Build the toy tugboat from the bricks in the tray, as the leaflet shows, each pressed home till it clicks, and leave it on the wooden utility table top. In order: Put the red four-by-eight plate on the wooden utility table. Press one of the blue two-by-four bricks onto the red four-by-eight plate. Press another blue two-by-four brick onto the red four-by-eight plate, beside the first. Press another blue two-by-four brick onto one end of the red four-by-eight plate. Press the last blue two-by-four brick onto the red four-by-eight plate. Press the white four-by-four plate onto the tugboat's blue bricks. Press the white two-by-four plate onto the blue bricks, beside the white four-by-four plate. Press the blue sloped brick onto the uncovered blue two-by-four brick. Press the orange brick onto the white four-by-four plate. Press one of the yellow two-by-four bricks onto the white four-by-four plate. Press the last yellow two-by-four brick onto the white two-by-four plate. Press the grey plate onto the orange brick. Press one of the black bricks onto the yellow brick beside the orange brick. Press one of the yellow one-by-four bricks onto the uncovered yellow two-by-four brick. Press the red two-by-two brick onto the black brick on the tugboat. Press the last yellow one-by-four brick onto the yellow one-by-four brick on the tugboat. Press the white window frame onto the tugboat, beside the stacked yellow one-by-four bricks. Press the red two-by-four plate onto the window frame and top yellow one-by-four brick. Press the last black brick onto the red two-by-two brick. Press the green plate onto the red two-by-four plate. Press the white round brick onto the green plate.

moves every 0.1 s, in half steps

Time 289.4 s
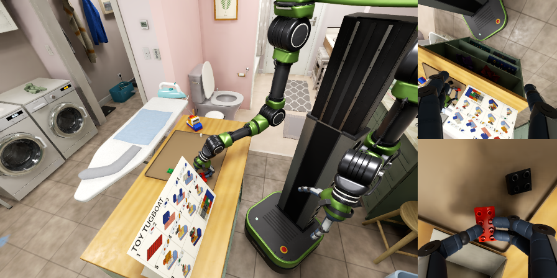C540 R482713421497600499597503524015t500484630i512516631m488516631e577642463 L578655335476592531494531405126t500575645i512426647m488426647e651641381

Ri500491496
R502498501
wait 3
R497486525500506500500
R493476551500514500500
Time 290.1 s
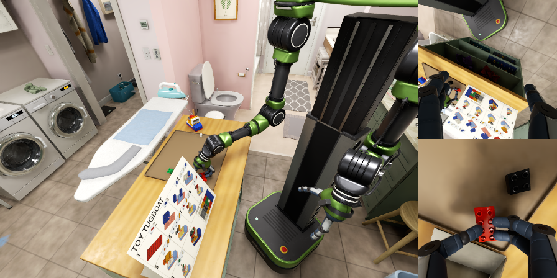C540 R482712421497600500597503524015t500484630i512516631m488516631e577642463 L577655335476592531494531405126t500575645i512426647m488426647e651641381

R488470590500526500500
R486472616500532500500
R485476634500536500500
R482478642500538500500
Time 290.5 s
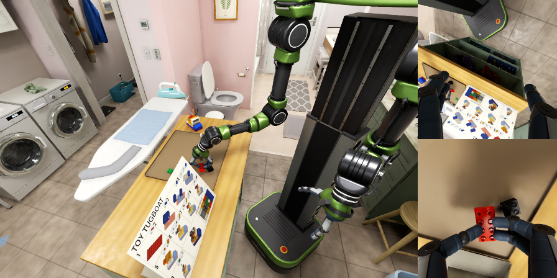C540 R480707438498600499600503509015t500484630i512516631m488516631e581642464 L578655335476592531494531405126t500575645i512426647m488426647e651641381

R483480645502540501500
R481480644502540501500
R483480645503540500500
R480478645503540500500
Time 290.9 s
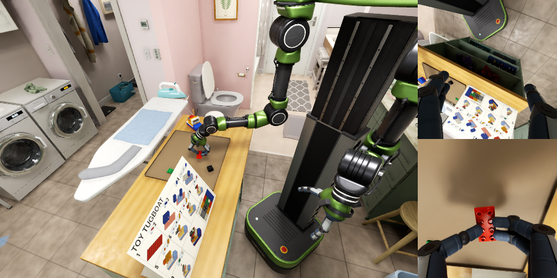C540 R476705461497600500599503486015t500484630i512516631m488516631e581642464 L577655335476592531494531405126t500575645i512426647m488426647e651641381

R482478646503540500500
R482478646502540501500
R481478644502538501500
R481478644501536498500
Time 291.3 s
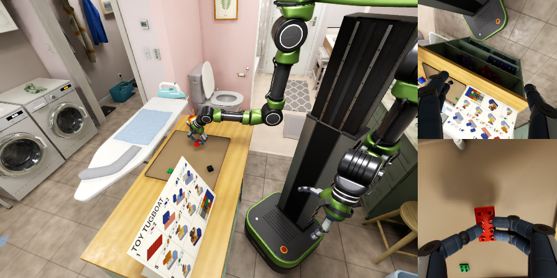C540 R473701484497600500594503465015t500484630i512516631m488516631e576642464 L577655335476592531494531405126t500575645i512426647m488426647e651641381

R481478644501536498500
R483478645501536498500
R483480645502536501500
R483478645502536501500
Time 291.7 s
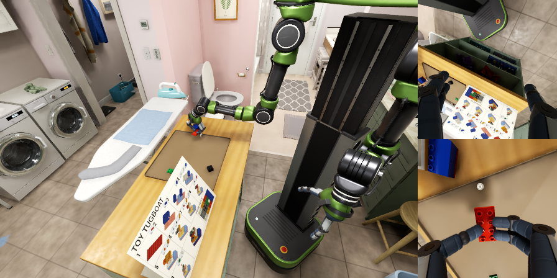C540 R470698507498600500585502447015t500484630i512516631m488516631e567641468 L577655335476592531494531405126t500575645i512426647m488426647e651641381

R481478644503536500500i500492497m500491495
R482478642503538500500
R482478639501538498500
R485480632500536500500
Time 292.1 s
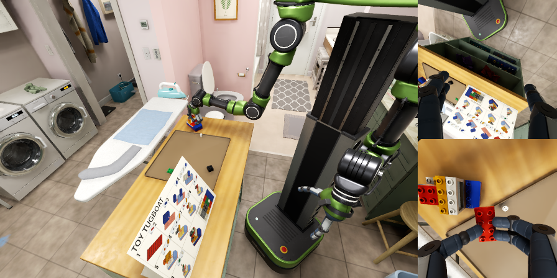C540 R466695530499600501572502430015t500484630i512516631m488516631e556639476 L577655335476592531494531405126t500575645i512426647m488426647e651641381

R487480611502530501500
R493486586502522501500
R497498552
R500510524
